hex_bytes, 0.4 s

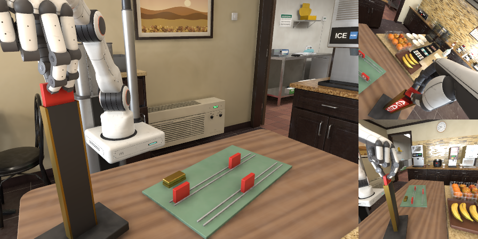R -218 69 431, 2 100 -2, 77 -3 -64, 7, tips 22 52 177, 34 81 178, 9 81 178, -14 61 79, -31 59 72. Camera 421, -1 32 95, 100 2 0

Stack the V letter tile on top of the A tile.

8077FC876800800800FFF8008008008017F47F4800800800800800800800800800
